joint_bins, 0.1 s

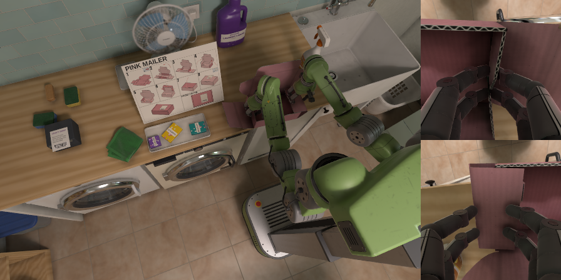R joints -19 -9 87 33 49 -144 -11, 509 -83 988, 4 -11 -99, 10 99 -11, 37, tips 18 -25 147, 18 28 146, -18 25 147, -18 -25 147. L joints -9 -12 74 47 43 -131 -40, 533 141 934, 11 6 -99, 9 99 7, 0, tips 17 6 147, 18 -7 146, -18 -8 145, -18 5 146. Torso joints 741. Base. Camera 64 549 2021, 34 -14 -93, -34 -94 2

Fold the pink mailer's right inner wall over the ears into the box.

130 124 129 133 129 131 125 99 128 126 128 128 131 128 128 130 127 128 126 128 128 128 128 128 128 128 128 1 128 128 128 128 128 128 128 128 128 128 128 128 128 128 128 128
